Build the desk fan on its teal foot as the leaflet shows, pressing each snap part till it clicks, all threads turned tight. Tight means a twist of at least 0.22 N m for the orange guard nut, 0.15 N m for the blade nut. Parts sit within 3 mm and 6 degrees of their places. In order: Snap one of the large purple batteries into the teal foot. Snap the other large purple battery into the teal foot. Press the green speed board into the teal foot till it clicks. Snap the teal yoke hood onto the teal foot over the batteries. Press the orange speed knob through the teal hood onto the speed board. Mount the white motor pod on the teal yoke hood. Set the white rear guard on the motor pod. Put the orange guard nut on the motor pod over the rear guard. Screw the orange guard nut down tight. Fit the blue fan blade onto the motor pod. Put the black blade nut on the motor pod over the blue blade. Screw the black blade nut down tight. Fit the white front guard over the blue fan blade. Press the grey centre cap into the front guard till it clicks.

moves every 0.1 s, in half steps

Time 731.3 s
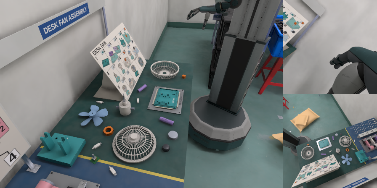C539 R580596553455588513418453533096t515488623i521606624m504606625e569500561

hold
Rm500498500
Ri498500500m500481499
Ri496500500m500456485
Ri495500500m501446462
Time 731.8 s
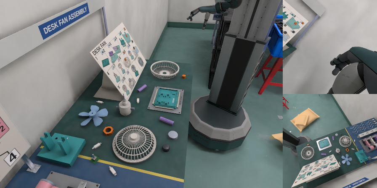C539 R580596553455588513418453533085t515488623i518605624m504571617e569500561

Rm502460457
Ri498500500m502483470
Rm501496488
Rm500499494
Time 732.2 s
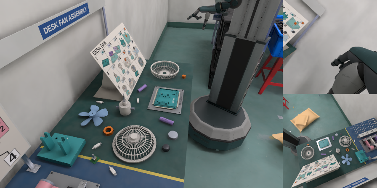C539 R580596553455588513418453533072t515488623i516605624m506544579e569500561

Rt500501500i500499500m500500495
R486506511505498496500t500512501i500489501
R465514526515494490500t500513501i500487501
R444524542523490484500t500514501i500485501
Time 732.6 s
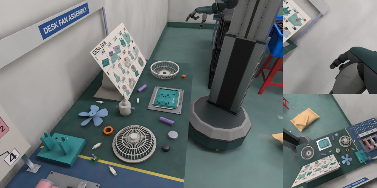C539 R577598555458589517416454529057t515498624i516595625m506544574e569497562

R429530555529488479500t500513500i500486500
R423532560532486476500t500513500i500487500
R423532560532484476500t500513500i500488500
R424532562532482476500t500511500i500490500
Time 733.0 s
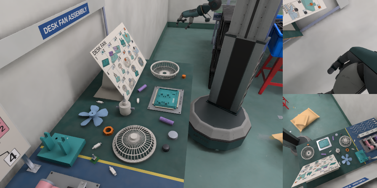C539 R559606570470588536406466507030t515515625i516576625m506544574e570487565

R422532563532482476500t500509500i500495500
R422534563531480478500t500498500
R423534560530480476500t501507499i501489498m500500499
R424534559530480476500t500503500i499498500m500500501
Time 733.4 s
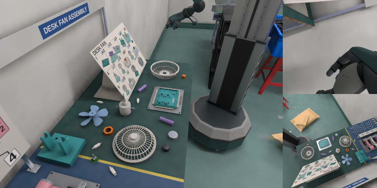C539 R542613584478582553402483487019t516521624i516568625m506544574e571485568

R427532559528478477500t501513498i501489498m500500499
R438528550523482481500t499500500i499504501m500500501
R452522536519486485500
R471512521511490491500
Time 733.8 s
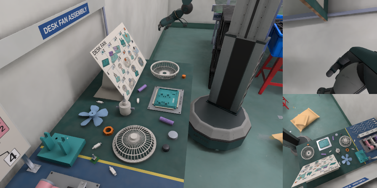C539 R530619594481575564404499473018t515524624i515570625m506543575e571489569

R488504507
hold
hold
hold
B500500503
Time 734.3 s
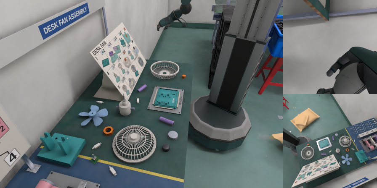C539 R529619594481575564404500472019t515523624i515571626m506544575e571489569

B499500511
B499500523
B499500534
B498500544
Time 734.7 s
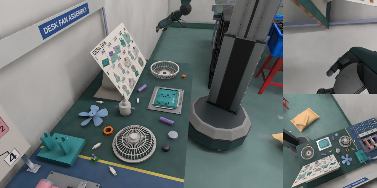C539 R526619585476575562406500465019t515523624i515571626m506544575e570489564

R499500498 B497500554
B497500562
B497500568
R500500497 B497500573
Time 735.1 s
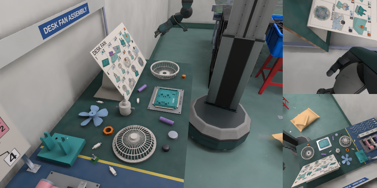C539 R521619559465575556415500447019t515523624i515571626m506544575e569489549

B496500577
B496500579
B496500578
B497500578
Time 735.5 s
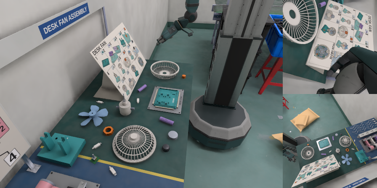C539 R522619528452575546430499429019t515523624i515571626m506544575e571489529

B497500575
B497500570
B497500563
B497500556
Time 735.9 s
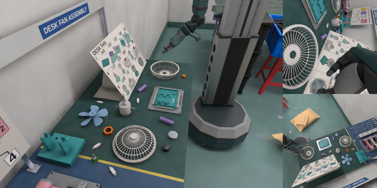C539 R529619501444575536446499416019t515523624i515571626m506544575e577489512

R500500500 B497500547
B498500537
B499500526
R500500500 B499500515
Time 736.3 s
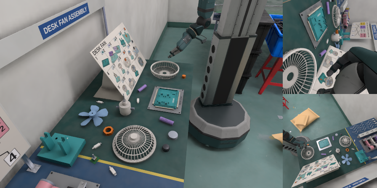C539 R535619489440575530455500411019t515523624i515571626m506544575e582489503

R500500503 B501500505
B507500500
B517500497
R499500496 B527500496
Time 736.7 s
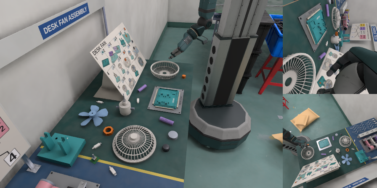C539 R535619485440575530455499411019t515523624i515571626m506544575e583489499

R501500494502500499500 B537500495
B545500495
B552500494
B559499494
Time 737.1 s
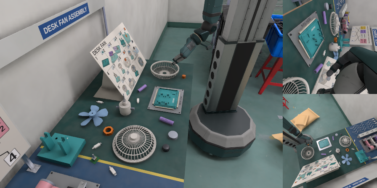C539 R536619466441575531454500411019t515523624i515571626m506544575e583489481

B563499494
B567500495
B569500495
B568499494
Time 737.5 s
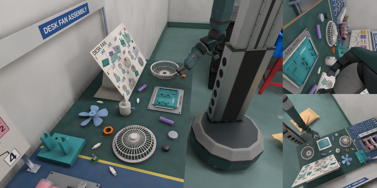C539 R536619439442575532452500412019t515523624i515571626m506544575e584489454

B566499494
R498500501 B564500496
B560500496
B554500495
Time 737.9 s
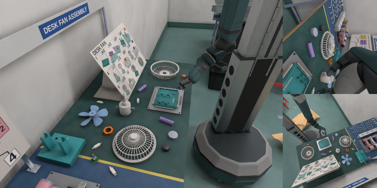C539 R536619414442575533451500413019t515523624i515571626m506544575e585489428

B547500495
B538500496
B529500497
B519500499
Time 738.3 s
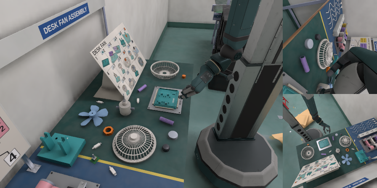C539 R536619400443575534450500414019t515523624i515571626m506544575e584489412

B510500500
hold
hold
hold
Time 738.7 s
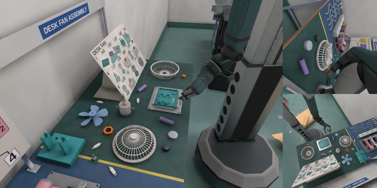C539 R536619399443575533450500414019t515523624i515571626m506544575e584489409

hold
R483516488
R462532479500498500500
R449544472
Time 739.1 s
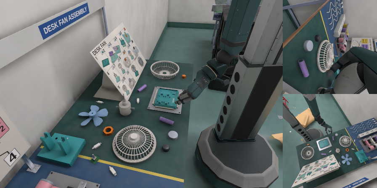C539 R531624395442575533450500413019t515523624i515571626m506544575e585493409

R447546466500498500500
R455540470499498498500
R467530475
R483514485
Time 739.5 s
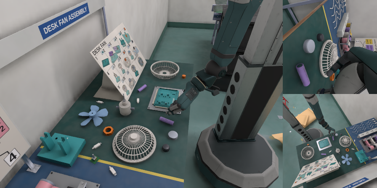C539 R522632390443575532451500413019t515523624i515571626m506544575e587504408

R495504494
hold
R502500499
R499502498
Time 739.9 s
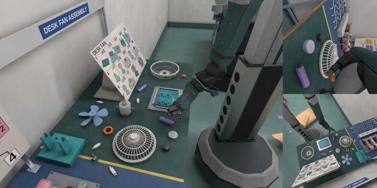C539 R522632389443575532451500413019t515523624i515571626m506544575e587505408

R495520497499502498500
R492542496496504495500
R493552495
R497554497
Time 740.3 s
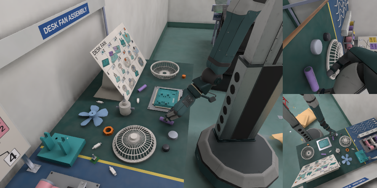C539 R520641389445577532450500414019t515523624i515571626m506544575e589514409

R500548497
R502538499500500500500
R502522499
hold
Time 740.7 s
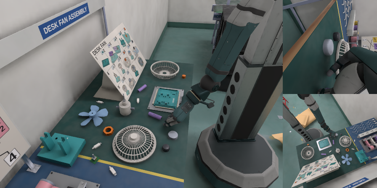C539 R520648389445577532450500414019t515523624i515571626m506544575e593524410

hold
hold
R500476500
R500452500
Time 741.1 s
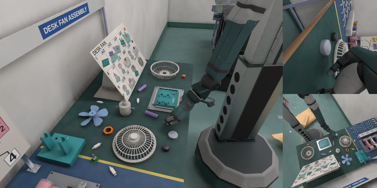C539 R520644389445577532450500414019t515523624i515571626m506544575e592521410

R500446500
R498456501
R498474501
hold
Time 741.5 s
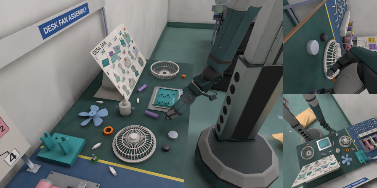C539 R520637389445577532450500413019t515523624i515571626m506544575e588511408

hold
hold
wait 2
R482480512503500503500
R463460527505500509500
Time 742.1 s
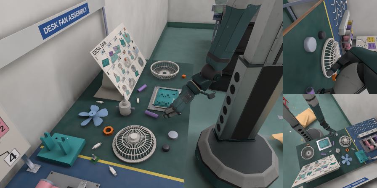C539 R517634390444576533450500414019t515523624i515571626m506544575e588510409

R449446539509500514500
R444442542510500515500
R451448537509500514500
R464462529506500511500
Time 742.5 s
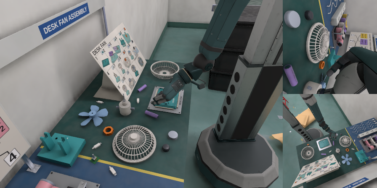C539 R506622398436568537450500414019t515523624i515571626m506544575e585503413

R480480516
hold
R500500503500500500500
hold
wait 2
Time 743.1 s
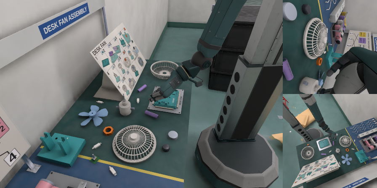C539 R505621400435566538449500414019t515523624i515571626m506544575e584502415

R500504500
R500518500e500518500
R500534500e500534500
R502542499e500542500
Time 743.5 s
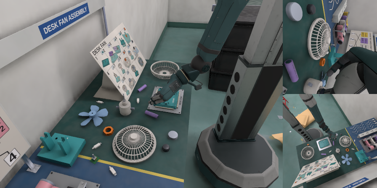C539 R505626400436566538449500414019t515523624i515571626m506544575e584506415

R500538500e500540500
R500530500e500530500
R500514500e499514498
hold
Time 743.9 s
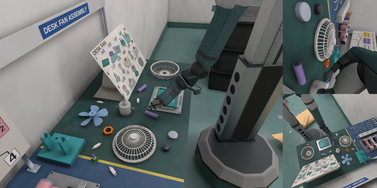C539 R505631400435566538449500414019t515523624i515571626m506544575e584512415

hold
hold
hold
R498514501
R497524500
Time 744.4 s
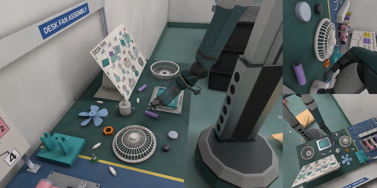C539 R505632400436566538449500414019t515523624i515571626m506544575e584513415

R497526500
R499522498
hold
R502504499
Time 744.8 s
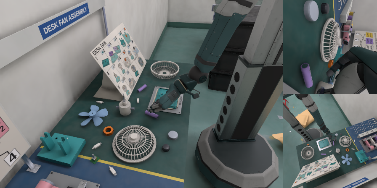C539 R504637400436566538449500414019t515523624i515571626m506544575e586519415

hold
R500500500
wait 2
R497524500
R497548500
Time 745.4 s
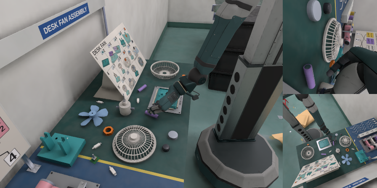C539 R504640400436566538449500414019t515523624i515571626m506544575e586521415

R500554500
R502544499
R502526499
hold
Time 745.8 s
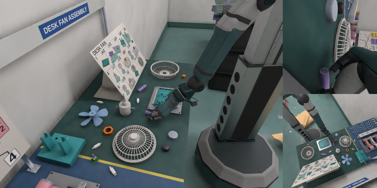C539 R504648400436566538449500414019t515523624i515571626m506544575e590532417

hold
hold
Rt500505500i500494500
hold
Ri500494500
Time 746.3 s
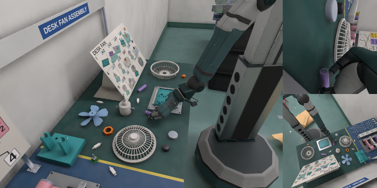C539 R504648399435566538449500414013t515527624i515566626m506544575e590533416

Rt500504500i500494500
Ri500494500
Rt500503500i500494500
Rt500503500i500499499
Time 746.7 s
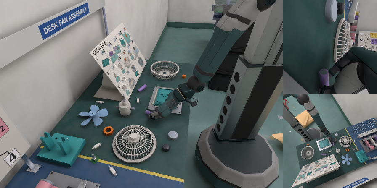C539 R504648399435566538449500414007t515530624i515561626m506544575e590533416

Rt500499500i500498499
Rt500503499i501493498m500500498
Rt500504499m500500497
Rt501505499m500500497
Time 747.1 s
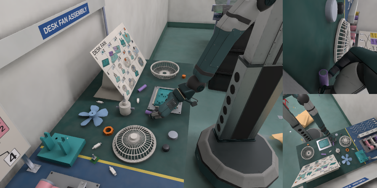C539 R504648399435566538449500414007t515530624i516559625m506544573e590533416

Rm500500497
R498500501495504494500m500500497
R496498501485514479500m500500497
R494496499478522469500m500500497
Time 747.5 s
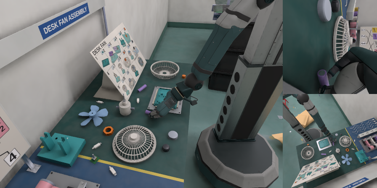C539 R504648399445575537444499417007t515530624i516559625m506544569e590531417

R493496501476526468500
R494496502476528470500
R494496502476530473500
R494496502476532476500
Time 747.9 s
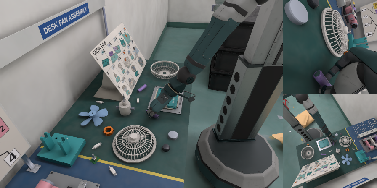C539 R503648400471590531427500432007t514530624i516559625m506544568e588528417

R494498502475534479500
R496498501480528485500
R498500501489514493500
hold
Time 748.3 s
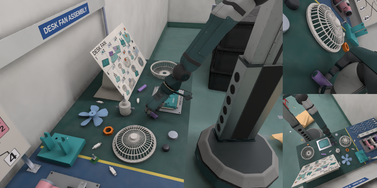C539 R503648400484596524417500444007t515529624i516559625m506544568e588528419

hold
Ri500497499m500500499
Rt500501500i500499500
Rt500499500i500501500m500500501
Rt500497500i500503500m500500501
Rt500496500i499503500
hold
Rt500501500i499504500
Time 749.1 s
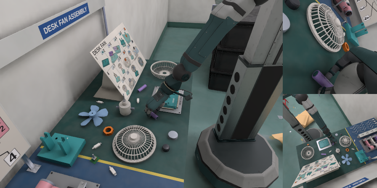C539 R503648400483596524417500444012t514526624i515562626m507544568e588528419

Rt501502500i500504500m500500502
Rm500499504
hold
Rm500499503
